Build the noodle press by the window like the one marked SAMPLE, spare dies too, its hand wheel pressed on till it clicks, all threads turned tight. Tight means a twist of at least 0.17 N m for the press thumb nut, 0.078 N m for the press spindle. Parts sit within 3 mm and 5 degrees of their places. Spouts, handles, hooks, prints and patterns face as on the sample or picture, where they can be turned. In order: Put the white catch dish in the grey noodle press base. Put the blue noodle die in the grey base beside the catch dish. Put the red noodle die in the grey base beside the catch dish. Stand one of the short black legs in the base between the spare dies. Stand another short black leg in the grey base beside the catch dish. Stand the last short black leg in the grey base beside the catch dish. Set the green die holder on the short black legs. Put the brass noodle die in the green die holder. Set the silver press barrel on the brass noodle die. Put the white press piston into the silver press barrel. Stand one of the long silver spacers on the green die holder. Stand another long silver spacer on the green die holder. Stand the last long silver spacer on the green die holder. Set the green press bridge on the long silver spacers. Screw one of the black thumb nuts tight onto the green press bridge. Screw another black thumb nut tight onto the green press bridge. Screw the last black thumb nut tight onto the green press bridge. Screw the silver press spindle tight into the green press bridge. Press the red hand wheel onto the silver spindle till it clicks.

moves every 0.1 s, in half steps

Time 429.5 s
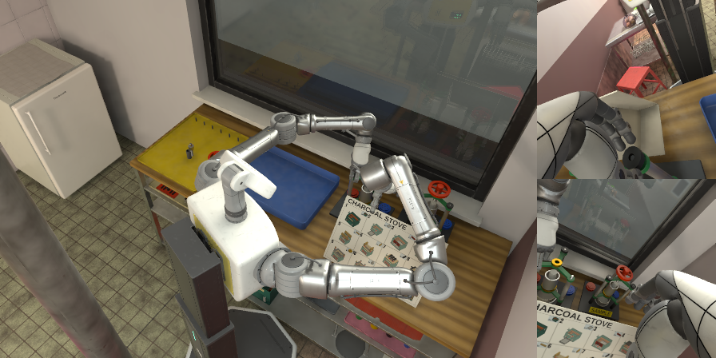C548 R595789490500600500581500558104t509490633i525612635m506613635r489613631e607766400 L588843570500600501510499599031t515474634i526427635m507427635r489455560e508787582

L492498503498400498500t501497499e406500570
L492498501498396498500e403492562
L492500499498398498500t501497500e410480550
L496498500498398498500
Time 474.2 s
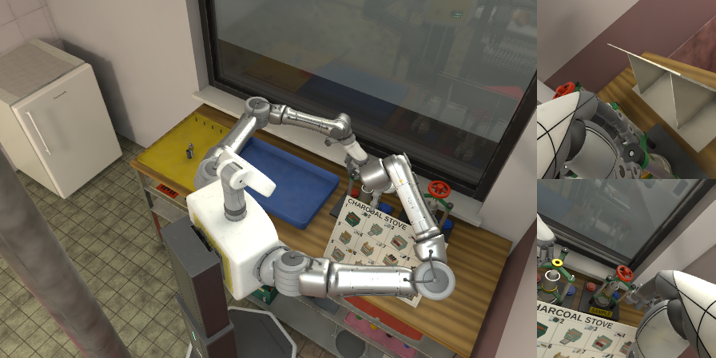C548 R595789490500600500581500558104t509490633i525612635m506613635r489613631e607766400 L588844572501600500426501567017t516467634i527431636m506436634r489454560e484781598

Lt501473490
Lt501473490i496519493
Lt501473490
Lt500485496i498511497m500504499
L494498495502504500500t500499500i501501500m500501500
L495498493t500501500i501500500m500499500
Li500499500
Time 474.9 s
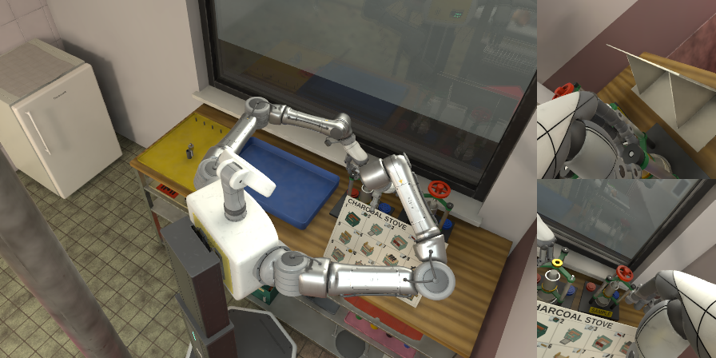C548 R595789490500600500581500558104t509490633i525612635m506613635r489613631e607766400 L588844572501600500427500569020t515469634i527430636m506436635r489454560e484781597

L494498495500502500500m500499500
Lt500500499i500499500m500498500
Lt500503499i500496499m500495499
Lt499506500i500494500m501490500r500502505
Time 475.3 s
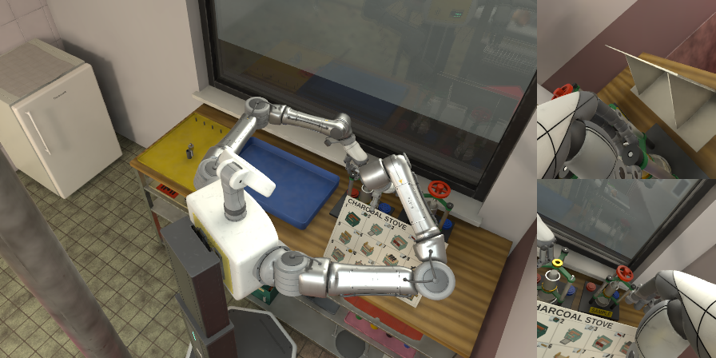C548 R595789490500600500581500558104t509490633i525612635m506613635r489613631e607766400 L587844572501600500428500569024t515471634i527429636m506433634r489454560e484782597

Li499496499m501489500r500503507
Lt500502500i499498500m501494501r500502508
Lm500499501r500501506
Lt500499500r500500504
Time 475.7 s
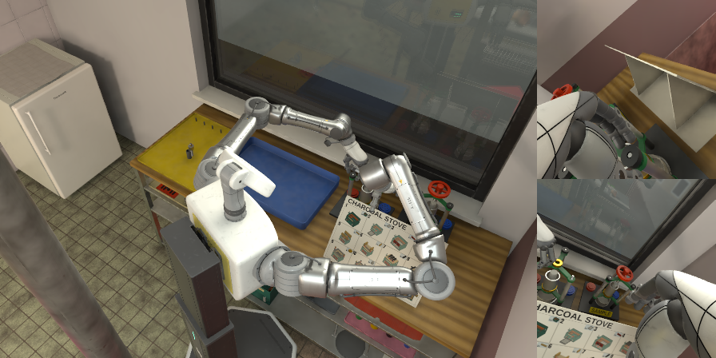C548 R595789490500600500581500558104t509490633i525612635m506613635r489613631e607766400 L587844571500600500428500569035t514475634i526424635m507423635r489457569e484782597

hold
Li500501500m500501500
L498498498
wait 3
L498498500500478500500i500501500
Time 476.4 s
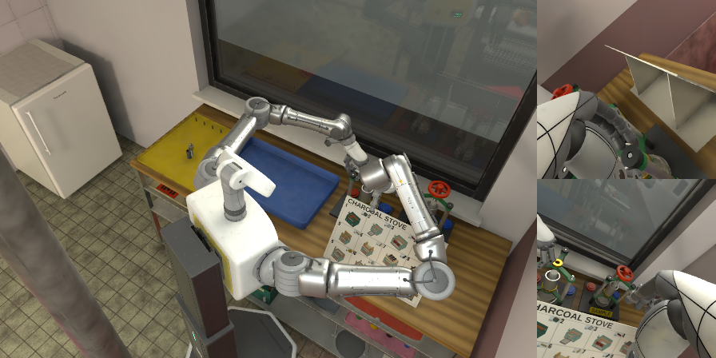C548 R595789490500600500581500558104t509490633i525612635m506613635r489613631e607766400 L587844571500600500428500569033t515474634i526425635m507425635r489457571e484782597

L498498500500452500500t500496499i500503499m500502499
L496498502502432500500t500499500i500501500m500501500
L494498497500422500500t500498500i500501500m500501500e477506510
L496496498500422498500t500502501e483540508
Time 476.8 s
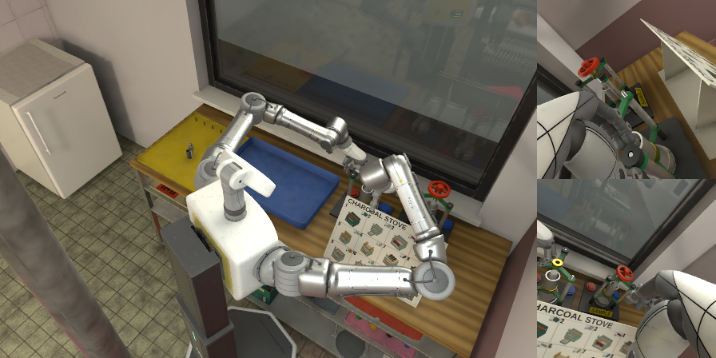C548 R595789490500600500581500558104t509490633i525612635m506613635r489613631e607766400 L587844572499600501405499532030t515472634i526427635m507426635r489457571e479778599

L498500498500430496500t500498500i500503500m500503500
L500500500500448496500t501494500i500505500m500507500
L498496500500474498500t501491500
Lt500501500i500505500m500505500
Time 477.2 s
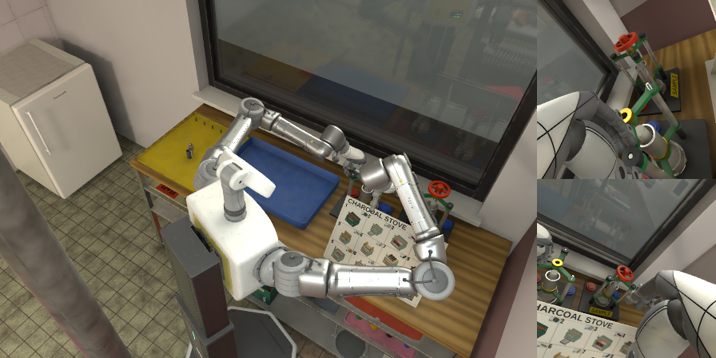C548 R595789490500600500581500558104t509490633i525612635m506613635r489613631e607766400 L587844572500600500400500495023t515470635i526431635m507432635r489457571e477785600

L498498498t500498499i500501500
Lt502481494i498509497m500508497r500500499
Lt504464486i497516494m499514493r500500497
Lt506455478i497521491m499519490
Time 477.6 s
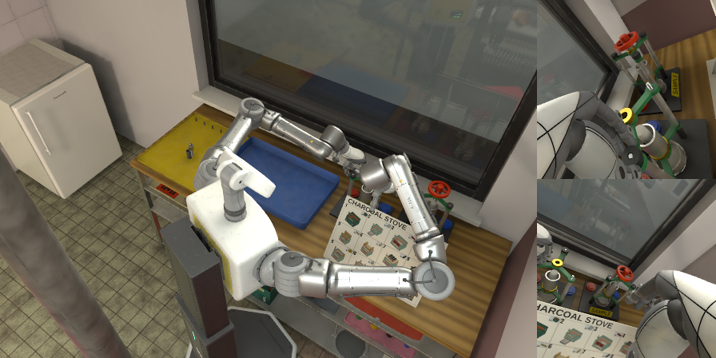C548 R595789490500600500581500558104t509490633i525612635m506613635r489613631e607766400 L587844572500600501400500494019t515469634i525433635m507434635r489457570e478785600

L498498498t506456479r500500497
Lt505457479i496522491m499519490r500500497
L498498496t505457479r500500497
Lt505459481i496520492m497518491r500499497
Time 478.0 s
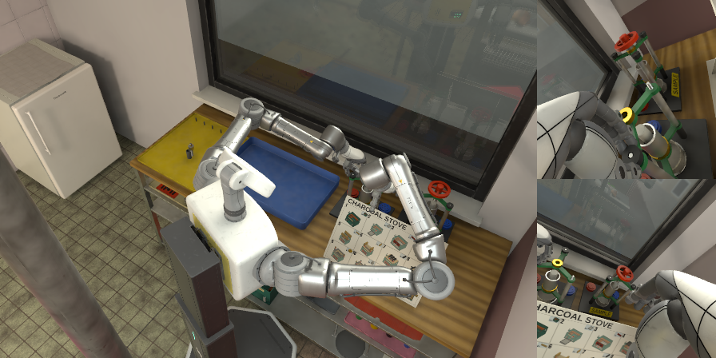C548 R595789491500600500581500558104t509490633i525612635m506613635r489613631e607766400 L587844572501600501400501494018t516468634i526433635m509434634r489457566e477785600

Lt505461483i498519493m496516492r500499497
L498498496500502500500t504464485i498517494m497515493r500499497
L498500498500520500500t504466486i497516494m499514493r500499497
L500500498500540500500t504467487m500514494
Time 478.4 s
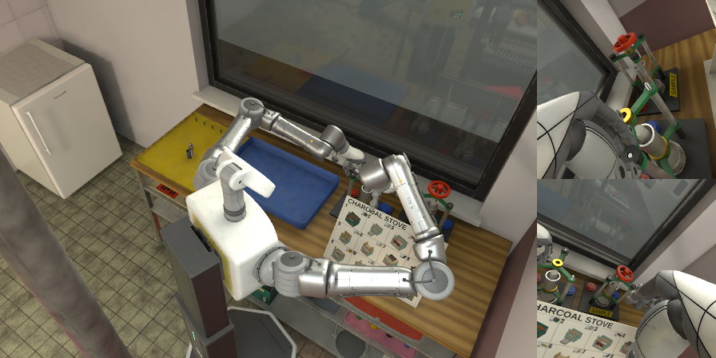C548 R595789490500600500581500558104t509490633i525612635m506613635r489613631e607766400 L587844572500600501400500500018t516468634i526433635m506434634r489455562e477784600

L500500498500552500500t503468488m499513494r500499499
L498500498500556500500t503468487i498516494r500498499
L498500498500556500500t503468487
L499498494500554500500t503469488i498518494m501510496
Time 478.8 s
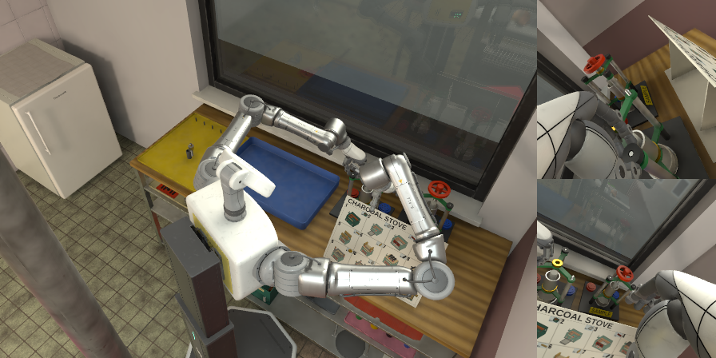C548 R595789491500600500581500558104t509490633i525612635m506613635r489613631e607766400 L587844572501600501407500537016t516467634i526431635m505438633r489453560e478781600

L499498494500542502500t503467486i497520493m501510496
L496498496500482500500t503467486m500509496
Lt503467486i497521492m500507496
Lt503467486
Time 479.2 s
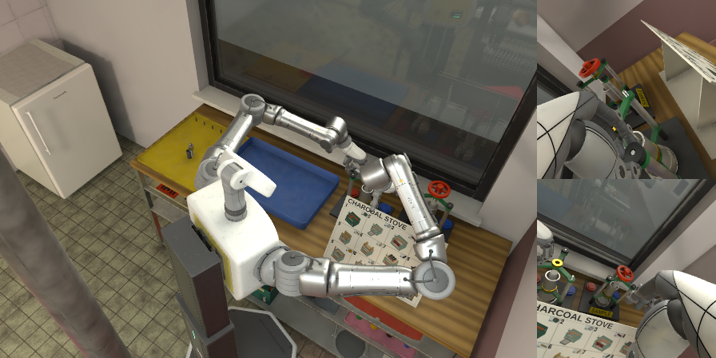C548 R595789491500600500581500558104t509490633i525612635m506613635r489613631e607766400 L588844573501600501408500538015t516467634i526431635m506439633r489453560e478780600

Lt503467486
Lt503467486
L497498494500508500500t502469487i497520493m499506497
L497498494500522500500t502470488
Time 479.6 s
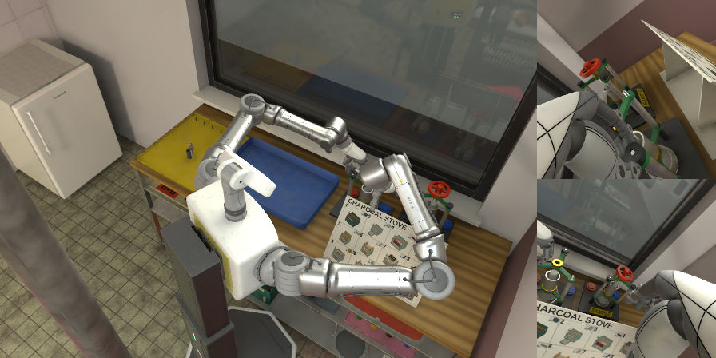C548 R595789491500600500581500558104t509490633i525612635m506613635r489613631e607766400 L588844573501600501408501540015t516467634i526431635m506439633r489453560e479780600

L497498492500526502500t502471489i497519493m500505498
Lt502471489i497520493
L495498491t501472489m500503499
Lt501473490i497519493
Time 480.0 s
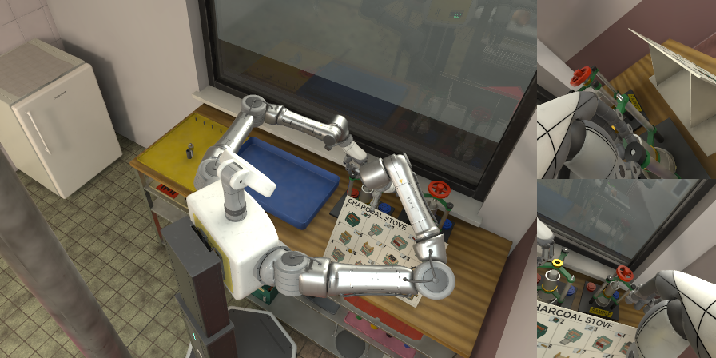C548 R595789491500600500581500558104t509490633i525612635m506613635r489613631e607766400 L588844573501600500413500550015t516466634i526430636m506440633r489453560e480781599

Lt501474490m500502499
L496496496500500500500t501474490
Lt501474490
Lt500474490
L496498496t500474490
L498498498500500500500t500474490
Lt500474490
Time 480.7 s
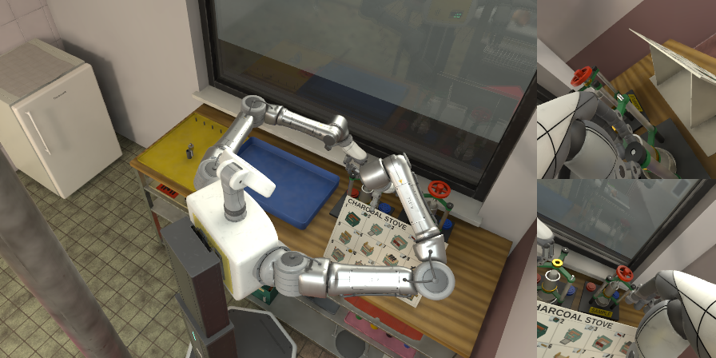C548 R595789490500600500581500558104t509490633i525612635m506613635r489613631e607766400 L588844573501600500413501550015t516466633i525430636m506440633r489453560e480781599

Lt500474490m500502499
Lt500474490
L498498498t500474490
Lt500474490
Lt499474490m500501499
Lt499474491
Lt499479493i498516495m500501500
L496498496t499492498i499506498m500501500
L495498491502502500500t500500499i500499500m500500501
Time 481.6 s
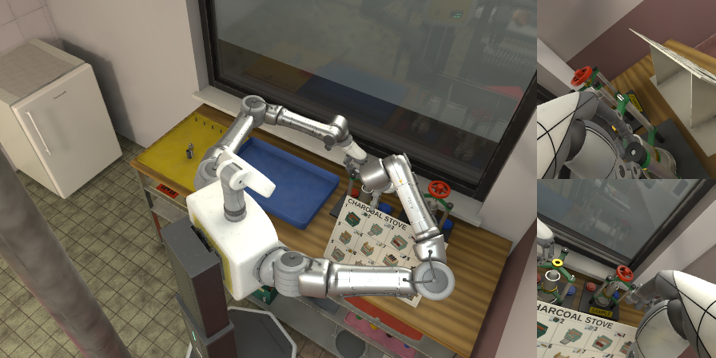C548 R595789490500600500581500558104t509490633i525612635m506613635r489613631e607766400 L588844573501600500413501550016t516467634i526430636m506439634r489453560e480781599

Lt500500499m500499500
L495498493t500500499
L495498493500502500500i500499500m500498500
Lt500501500i500497500m500496500
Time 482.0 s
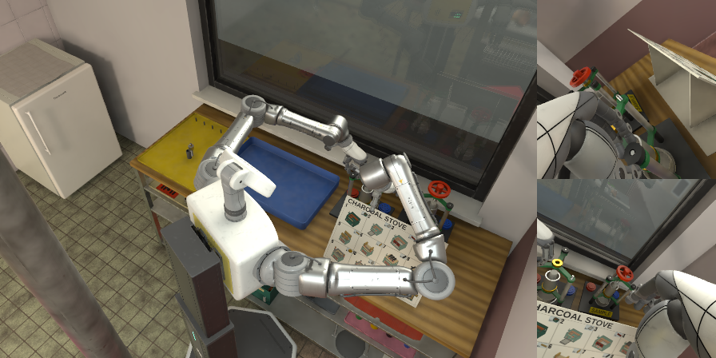C548 R595789491500600500581500558104t509490633i525612635m506613635r489613631e607766400 L588844573501600501414501551020t515469633i526428636m506438633r489453560e480781599

Lt499505500i500494499m500489500r500501503
L497498494500502502500t499507501m501485502r500501505
L496498496t499504501i500498500m501485502r500501506
L498498500500500500500i500501500m501495501r500501506
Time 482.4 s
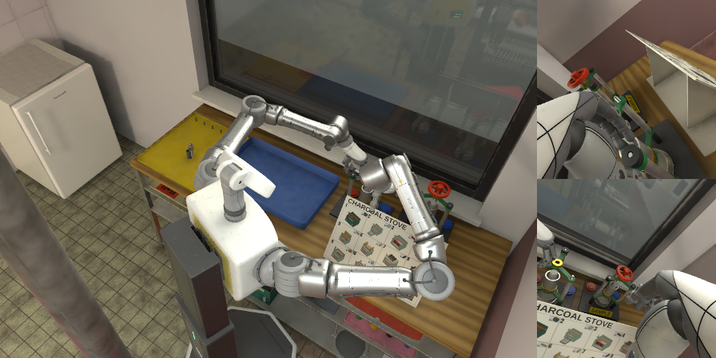C548 R595789490500600500581500558104t509490633i525612635m506613635r489613631e607766400 L587844572500600501414500552036t514475634i526423635m507422635r489454566e480781599

L498496502m500501500r500501505
L496478502500496500500i500501500m500503500r500502504
L492458501500492500500
L470448513500486500500
